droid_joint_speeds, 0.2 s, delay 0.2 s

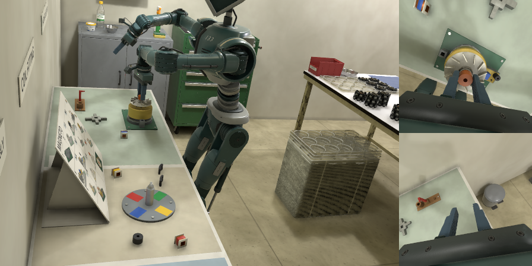R joints 111 79 -109 123 -119 70 63, 479 -372 1085, 59 -15 -79, -24 -97 0, 33. L joints 91 16 -99 103 -92 81 101, 390 -1 979, 1 0 -100, 24 -97 0, 28. Torso joints 459. Base. Camera 665 1734 1649, -29 -86 -42, -96 25 14

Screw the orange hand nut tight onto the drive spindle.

[-0.02, 0.00, -0.01, 0.00, -0.02, -0.02, 0.01, 0.70, 0.03, 0.01, -0.06, 0.02, 0.00, -0.09, -2.22, 1.00, 0.008, 0.000, 0.000, 0.00]
